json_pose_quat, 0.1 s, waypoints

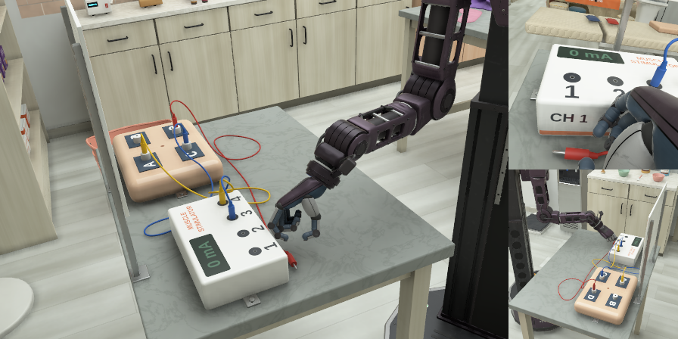R 483 -253 36, 42 28 -86, 58 -81 2, 13, tips 14 21 91, 14 58 91, 5 36 62, -8 34 56, -18 33 50. Base. Camera 1048 155 582, -66 -57 -49, -61 78 -9
{"arm": {"position": [0.483, -0.253, 0.036], "rotation": [0.072, -0.919, -0.297, -0.251], "gripper": 0.013, "thumb": [0.014, 0.021, 0.091], "index": [0.014, 0.058, 0.091], "middle": [0.005, 0.036, 0.062], "ring": [-0.008, 0.034, 0.056], "little": [-0.018, 0.033, 0.050]}, "base": [0.000, 0.000, 0.000]}

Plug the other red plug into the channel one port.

{"arm": {"position": [0.492, -0.250, 0.033], "rotation": [0.039, -0.948, -0.189, -0.253], "gripper": 0.014}, "base": [0.000, 0.000, 0.001]}
